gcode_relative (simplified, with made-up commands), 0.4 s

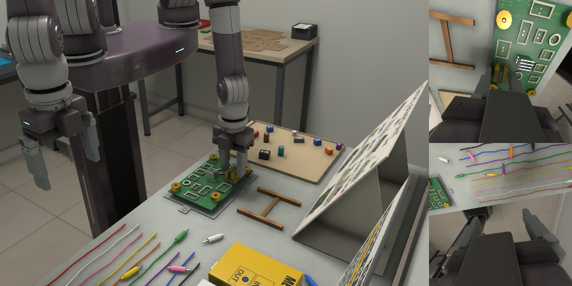R 299 -428 243, 0 1 -100, 0 -100 -1, 94. L 393 -32 52, 0 0 -100, -100 1 0, 40. Base. Camera 833 -739 606, -50 71 -50, 82 57 -2

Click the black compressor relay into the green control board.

T2 G91 G1 X3.3 Y57.2 Z30.6 A0.0 B-0.1 C3.9 S40.0
